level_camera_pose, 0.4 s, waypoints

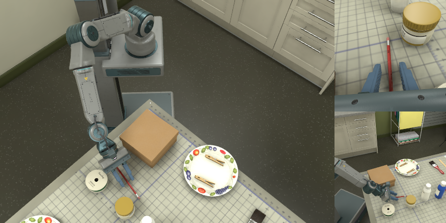R -149 1206 447, 46 65 -61, -80 -1 -60, 33. Camera 1223, 1 85 53, 100 -1 0
R463801362546565439420499440033

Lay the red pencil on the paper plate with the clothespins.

R463802362546564438420499440000
